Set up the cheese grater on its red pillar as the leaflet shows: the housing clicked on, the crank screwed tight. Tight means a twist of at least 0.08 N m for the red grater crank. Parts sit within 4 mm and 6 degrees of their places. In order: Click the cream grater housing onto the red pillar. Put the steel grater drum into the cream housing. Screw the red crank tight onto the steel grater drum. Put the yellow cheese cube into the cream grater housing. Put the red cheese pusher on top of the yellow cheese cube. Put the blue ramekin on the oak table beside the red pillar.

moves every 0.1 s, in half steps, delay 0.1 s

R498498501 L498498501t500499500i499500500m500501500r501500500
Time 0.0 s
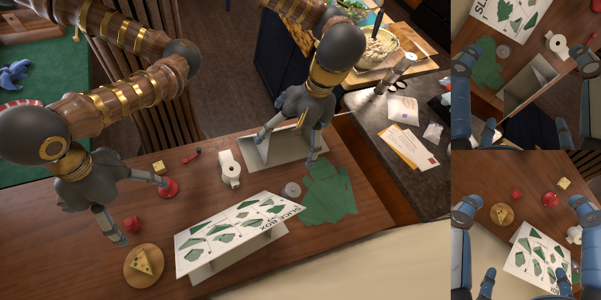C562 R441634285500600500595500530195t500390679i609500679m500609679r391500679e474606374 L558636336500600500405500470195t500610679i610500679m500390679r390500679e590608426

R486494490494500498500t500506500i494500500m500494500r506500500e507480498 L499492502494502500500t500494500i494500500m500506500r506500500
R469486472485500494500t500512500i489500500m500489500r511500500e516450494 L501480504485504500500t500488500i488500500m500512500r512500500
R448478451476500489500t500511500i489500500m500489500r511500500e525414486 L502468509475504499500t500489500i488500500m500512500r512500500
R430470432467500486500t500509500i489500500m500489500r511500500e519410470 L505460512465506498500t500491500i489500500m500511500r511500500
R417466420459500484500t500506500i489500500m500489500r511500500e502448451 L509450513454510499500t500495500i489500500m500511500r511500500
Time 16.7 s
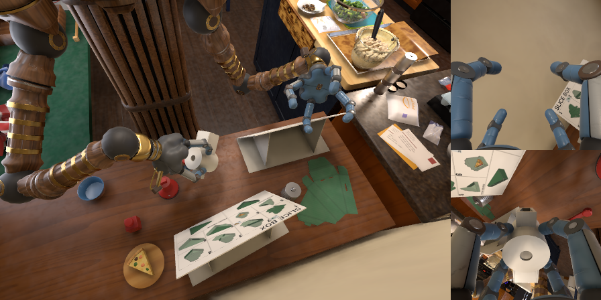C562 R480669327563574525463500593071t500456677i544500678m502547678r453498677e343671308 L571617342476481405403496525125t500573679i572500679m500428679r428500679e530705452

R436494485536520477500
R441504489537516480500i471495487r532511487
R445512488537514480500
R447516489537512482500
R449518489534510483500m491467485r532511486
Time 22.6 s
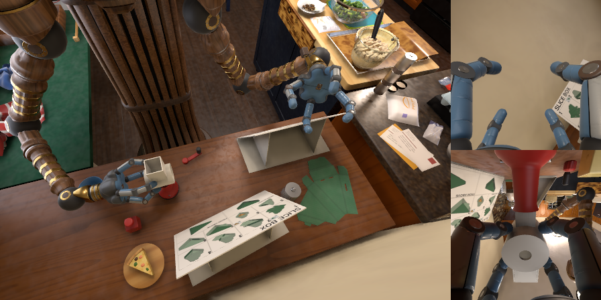C562 R442693318596499529479429568076t500453678i546499678m503548678r450497678e302690372 L571617341476481405403496525125t500573679i572500679m500428679r428500679e530705452

Rt500499499i501501499m498503500r497502500
Rt500490500i510501500m498510500r490502500
R499500502t500484500i517501500m498516500r484502500
Rt500486501i515501501m499513500r488501500
Rt500494501i508501501m500505500r496500500
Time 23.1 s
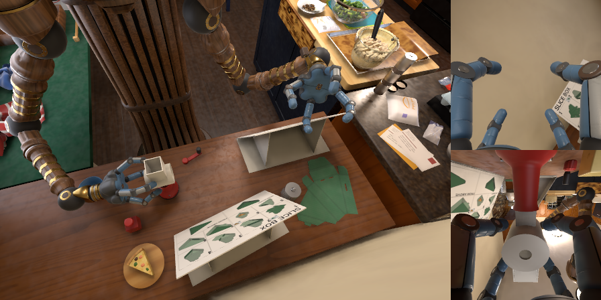C562 R442692318596499529479430568104t500439678i560500678m500562678r436500678e302691372 L571617342476481405403496525125t500573679i572500679m500428679r428500679e530705452

Ri502500501m500500501
Rr502500501
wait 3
R473498494e487490502
R448494485t500503500i497500500m500497500r503500500e476482505
R440474478495498503500i496500500m500495499r505500499
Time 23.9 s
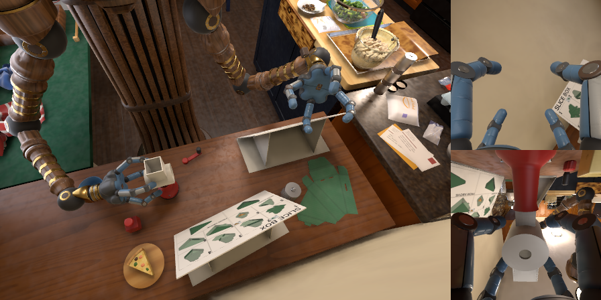C562 R438692317596499529479430568105t500438679i562500679m500562679r438500679e300688373 L571617341476481405403496525125t500573679i572500679m500428679r428500679e530705452

R447448474490494507500t500509498i486500497m500486497r514500497
R472420475486492513500t500502500i497500500m500497500r503500500e466448438
R498400477483490514500t500499501i502500501m500502501r498500501e469436412
R512392481482488513500e477430402
R516390482482490513500t500498500e484422399
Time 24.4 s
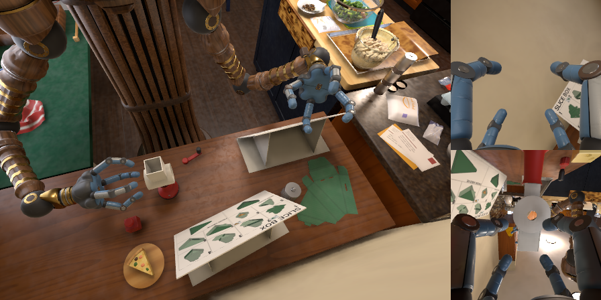C562 R430674310593513535481436574095t500442679i557500679m500557679r443500679e291673355 L571617341476481405403496525125t500573679i572500679m500428679r428500679e530705452

R525394480485492514500m500502500r498500500e490416397
R537398480489494516500e500410392
R556410481496500515500e515408390
R574424482502504515500e529408392
R588442484508508515500e544414398
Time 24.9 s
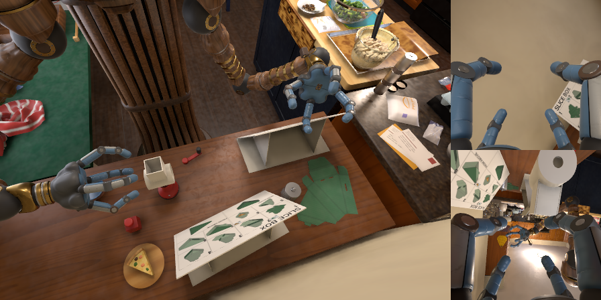C562 R441648304587532538487441580099t500441679i559500679m500559679r441500679e293647325 L571617341476481405403496525125t500573679i572500679m500428679r428500679e531705452

R598462485513512514500e554424407
R603480488517514513500e563430414
R605494491519516514500e569432420
R605510491514516515500e576432426
R602526494510512517500e583430430
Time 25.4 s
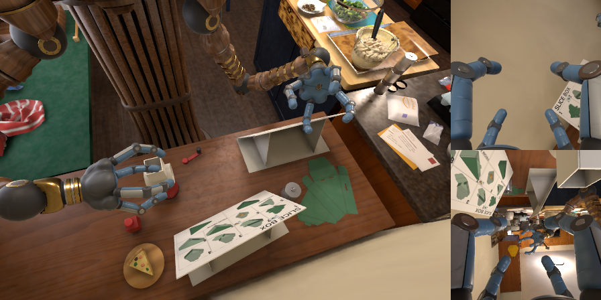C562 R469641300585540534504430571099t500441679i559500679m500559679r441500679e311625301 L571617341476481405403496525125t500573679i572500679m500428679r428500679e530705452

R592548498503508520500e591434437
R579568500494504521500e590442447
R562584503487498523500e586448456
R546594507481494524500e583454464
R535600510477490522500e584464470
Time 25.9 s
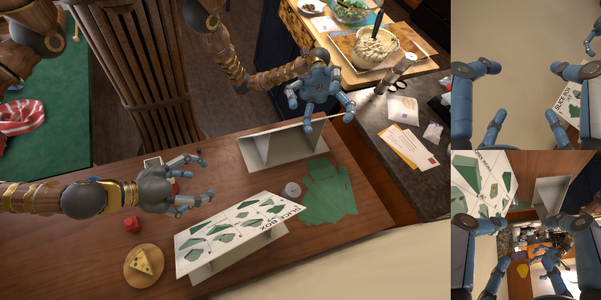C562 R489656300577555532517433572099t500441679i559500679m500559679r441500679e331613289 L571617341476481405403496525125t500573679i572500679m500428679r428500679e530705452

R526602512475488522500e584462475
R522602511475488522500e586466477
R522598511477488522500e587472482
R518582509480490519500e583480487
R512560508483492514500e565484492
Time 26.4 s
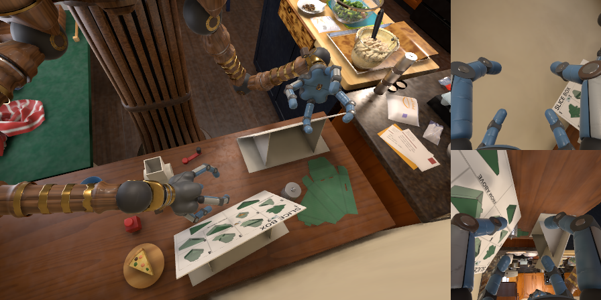C562 R497684302561575526519454587099t500441679i559500679m500559679r441500679e354605283 L571617342476481405403496525125t500573679i572500679m500428679r428500679e531705453

R505532506490496507500
hold
R496500501
hold
B500501500
